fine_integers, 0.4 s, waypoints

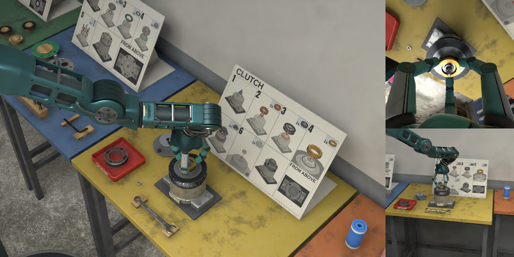R 571 43 964, 0 0 -100, 67 -74 0, 45, tips 0 -33 152, 26 15 152, -26 15 153. Camera 443 -976 2177, 10 69 -72, 99 -14 0
57078,4283,96418,-29272,-11324,-24,4506,0,-3340,15216,2554,1475,15233,-2563,1480,15261

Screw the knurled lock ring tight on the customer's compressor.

57074,4268,96348,-30841,-6174,26,2651,0,-2043,14803,952,544,14513,-859,499,14545
